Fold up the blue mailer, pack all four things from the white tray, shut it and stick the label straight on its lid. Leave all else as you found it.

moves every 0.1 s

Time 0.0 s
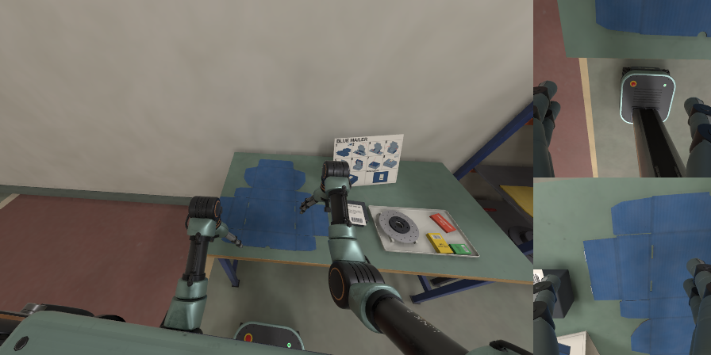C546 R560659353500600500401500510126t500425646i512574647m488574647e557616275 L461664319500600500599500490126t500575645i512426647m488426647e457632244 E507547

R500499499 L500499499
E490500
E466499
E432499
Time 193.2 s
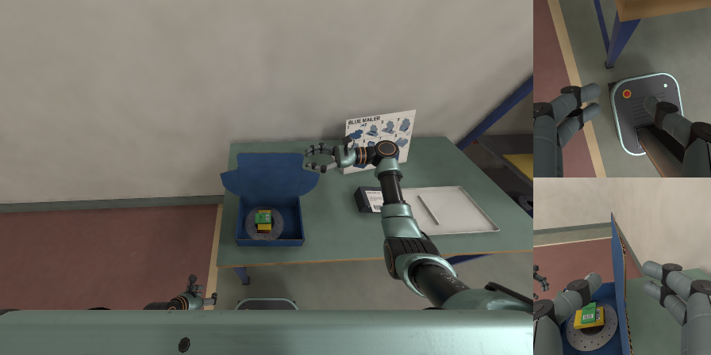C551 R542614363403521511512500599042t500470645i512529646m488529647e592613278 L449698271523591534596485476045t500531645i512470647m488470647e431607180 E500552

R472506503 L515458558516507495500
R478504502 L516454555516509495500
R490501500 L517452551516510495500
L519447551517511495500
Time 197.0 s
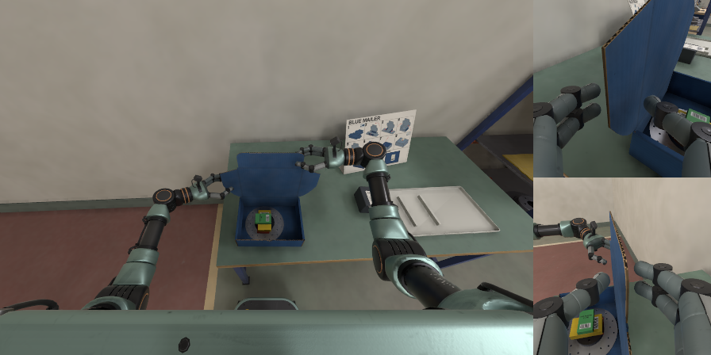C551 R535616363403521512512500599024t500479646i512520647m488520647e586616278 L462651360581526552554499416045t500531645i512470647m488470647e422625251 E500552

Rt500505500i500494500m500494500
Rt500505500i500494500m500494500
Rt500505500i500494500m500494500
Rt500505500i500494500m500494500
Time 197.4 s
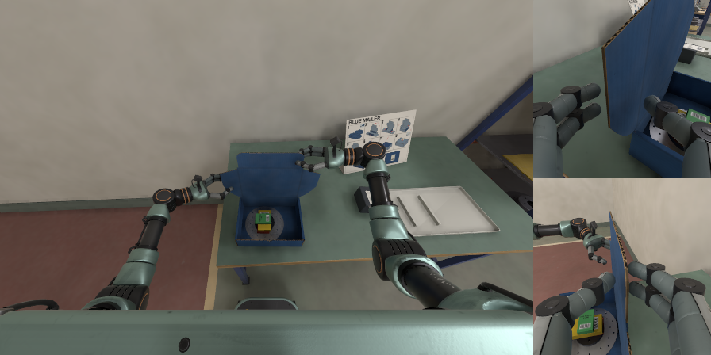C551 R535616363403521512512500599011t500485646i512513647m488513647e586616278 L462651360581526552554499416045t500531645i512470647m488470647e422625251 E500552

Rt500505500i500494500m500494500
Rt500505500i500494500m500494500
Rt500505500i500494500m500494500
Rt500505500
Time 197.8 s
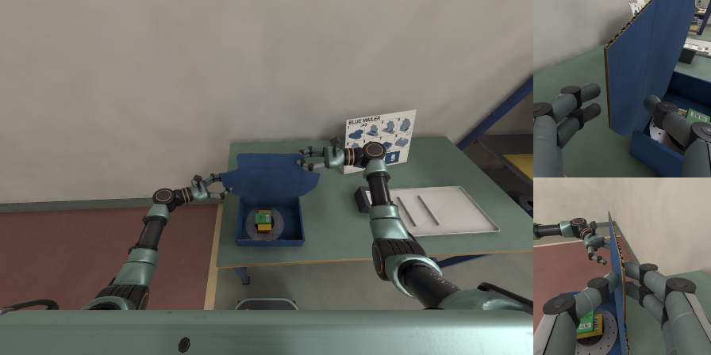C551 R535616363403521512512500599000t500490646i512507648m488507648e586616277 L462651360581526552554499416045t500531645i512470647m488470647e422625251 E500552

Rt500504498i500497498m500496498
Rt500512494i500491495m500490495
Rt500519489i500485492m500485492
R500499496507499500500t500521488i500483492m500483491
R501500490521498500500t500521488i500483492m500483491
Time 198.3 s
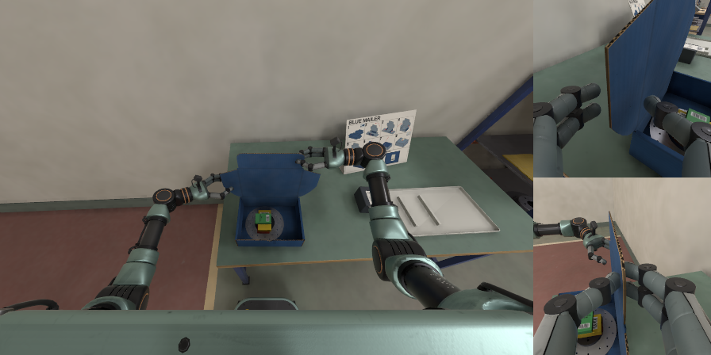C551 R535616363403521512511496599000t500492645i512506646m488506646e586616277 L462651360581526552554499416045t500531645i512470647m488470647e422625251 E500552

R501501485532496499500
R501502483537496498500i500482491m500484492
R501504484538496498500i500481490m500486493
R501506484538495497500
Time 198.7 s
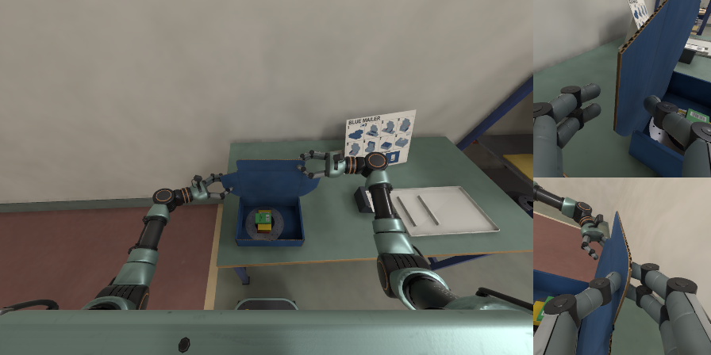C551 R535616357402515516506449586000t500492645i512509648m488503646e588620269 L462651361581526552554500416045t500531645i512470647m488470647e422625252 E500552

R501508486538495496500i500477489m500488494
R501511488538496495500
R501514490538497494500t500520489i500475487
R501516491537497493500
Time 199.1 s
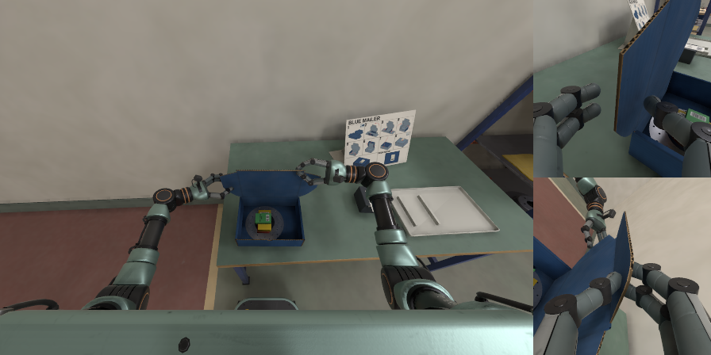C551 R535619352402511517500415552000t500492645i512511648m488503646e590622263 L462651361581526552554500416045t500531645i512470647m488470647e422625252 E500552

R501516492538498492500
R501516494537499492500
R501517495538500492500i500477490
R501516498537501492500
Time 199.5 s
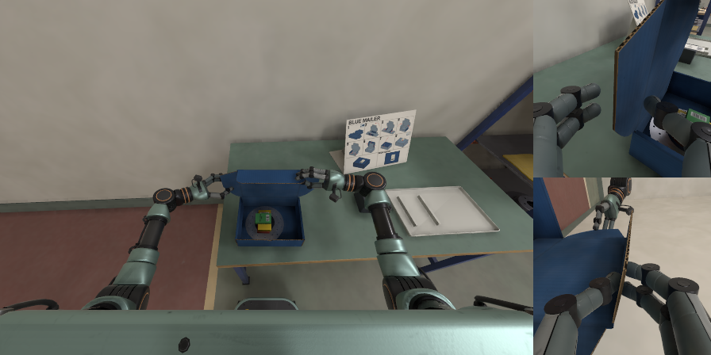C551 R535626349403510521489401493000t500492645i512509647m488504646e590624257 L462651361581526552554499416045t500531645i512470647m488470647e423625252 E500552

R501516500538502493500
R501516502538503493500
R501515503537504493500
R501514505537505494500
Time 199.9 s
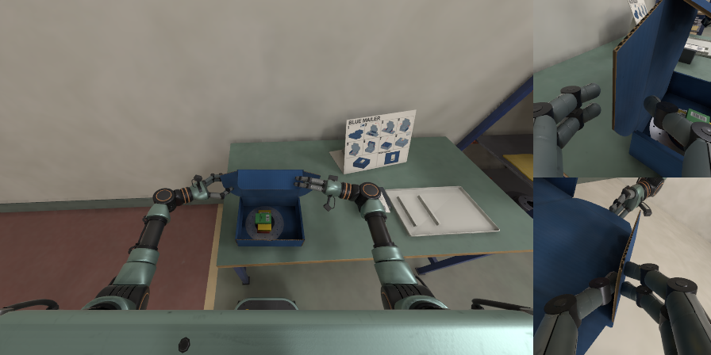C551 R535632350404506528480417448000t500491645i512508647m488504646e588625254 L462651361581526552554499416045t500531645i512470647m488470647e422625252 E500552

R501511505530504496500
R501506502516503497500
R501501500
hold
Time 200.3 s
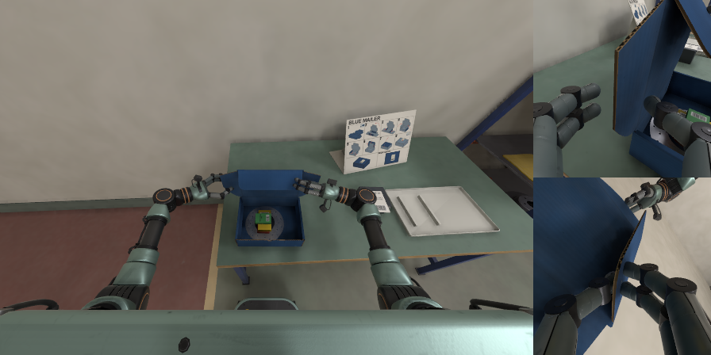C551 R535635351405500533474440424000t500491646i512508647m488504646e586626253 L462651361581526552554499416045t500531645i512470647m488470647e423625251 E500552

Rt500522487i500480490m500488494
R502499499496500501500t500513494i500489495m500493497
R503497498486500501500t500501500i500499500m500499500
R503495497477499502500t500499500i500501500m500501500
